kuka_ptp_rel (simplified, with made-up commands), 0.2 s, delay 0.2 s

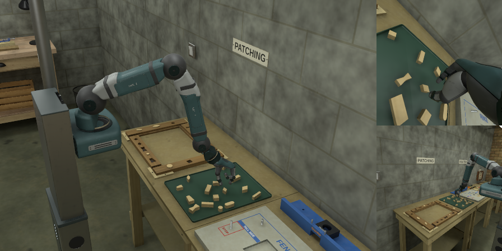R joints 24 62 106 -25 -12, 561 -210 65, -3 -12 -99, 97 -25 0, 16, tips 16 25 125, 15 68 126, 7 44 74. Torso joints 862. Base. Camera -255 -1377 1073, 42 78 -46, 88 -47 0

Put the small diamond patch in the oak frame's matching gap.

PTP_REL {A1 -1.02, A2 0.64, A3 1.44, A4 -4.93, A5 -9.59}
GRIP(15.6)
